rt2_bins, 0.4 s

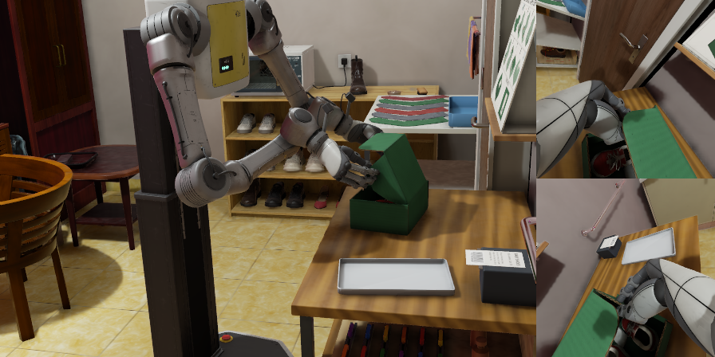R 540 -50 160, 74 50 -45, 36 -86 -36, 4, tips 16 37 135, 24 55 135, 7 59 136, -11 58 132. L 543 143 161, 80 -30 -52, -19 -95 25, 0, tips 17 -40 134, 25 -56 136, 6 -57 134, -11 -55 131. Base. Camera 1005 -1644 673, -41 86 -30, 91 42 -5

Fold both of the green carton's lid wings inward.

0 117 124 108 114 108 148 255 128 128 128 128 129 128 128 127 128 128 128 128 116 132 108 149 108 120 255 127 128 128 128 128 128 128 128 128 128 128 128 128 128 128
